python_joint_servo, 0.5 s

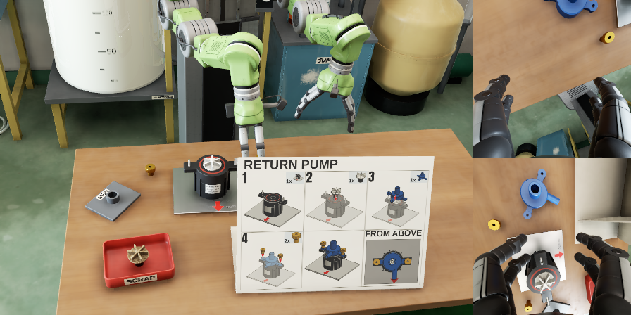R joints -4 5 73 40 48 -127 67, 622 -150 1000, 27 6 -96, 92 -31 23, 76, tips 18 -46 147, 18 46 147, -18 46 146, -18 -46 147. L joints -9 -8 86 38 68 -149 128, 521 102 986, 2 -11 -99, -57 -82 8, 126, tips 18 74 147, 18 -74 147, -18 -74 147, -18 74 147. Torso joints 718. Base. Camera 1516 -556 1833, -70 29 -65, 33 94 5
right.servo_j([-0.067, 0.083, 1.271, 0.695, 0.833, -2.217, 1.173])
right.gripper.move(0.076)
right.move_thumb(0.018, -0.046, 0.147)
right.move_index(0.018, 0.046, 0.147)
right.move_middle(-0.018, 0.046, 0.146)
right.move_ring(-0.018, -0.046, 0.147)
left.servo_j([-0.156, -0.148, 1.508, 0.658, 1.180, -2.601, 2.238])
left.gripper.move(0.126)
left.move_thumb(0.018, 0.074, 0.147)
left.move_index(0.018, -0.074, 0.147)
left.move_middle(-0.018, -0.074, 0.147)
left.move_ring(-0.018, 0.074, 0.147)
torso.move(0.718)
base.move(0.000, 0.000, 0.000)

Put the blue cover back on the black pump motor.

right.servo_j([-0.195, 0.535, 0.873, 0.471, 0.856, -2.313, 0.401])
right.move_index(0.018, 0.045, 0.147)
left.servo_j([-0.155, -0.148, 1.509, 0.657, 1.182, -2.602, 2.238])
